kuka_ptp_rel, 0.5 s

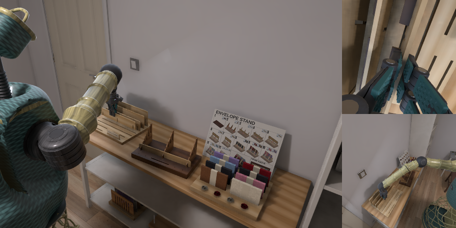R joints 104 -17 34 48 -33 -61 -37, 888 231 885, -1 1 -100, -98 18 1, 6. Torso joints 683. Base. Camera -430 -869 1744, 80 39 -45, 45 -89 3

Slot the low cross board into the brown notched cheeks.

PTP_REL {A1 7.25, A2 1.95, A3 1.49, A4 4.66, A5 1.88, A6 -2.59, A7 -0.54}
GRIP(0.0)
